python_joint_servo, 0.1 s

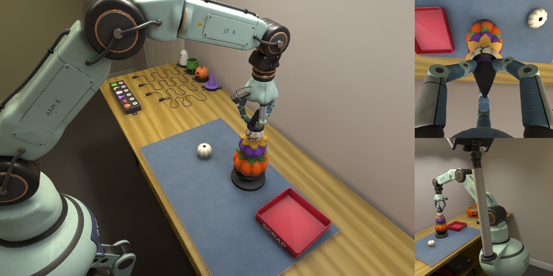R joints 8 34 67 1 71 -72, 584 -78 272, 0 0 -100, 44 90 0, 29, tips 0 -21 145, 20 11 145, -21 12 145. Torso joints 261. Base. Camera 147 -530 746, 38 65 -66, 86 -51 -1
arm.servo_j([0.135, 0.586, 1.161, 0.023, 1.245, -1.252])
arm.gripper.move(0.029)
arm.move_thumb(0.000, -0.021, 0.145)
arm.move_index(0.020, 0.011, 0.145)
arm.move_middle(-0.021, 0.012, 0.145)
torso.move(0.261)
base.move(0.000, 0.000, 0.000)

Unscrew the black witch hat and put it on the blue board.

arm.servo_j([0.135, 0.585, 1.161, 0.022, 1.239, -1.714])
arm.gripper.move(0.015)
arm.move_thumb(0.000, 0.000, 0.134)
arm.move_index(-0.006, -0.002, 0.130)
arm.move_middle(0.007, -0.003, 0.128)
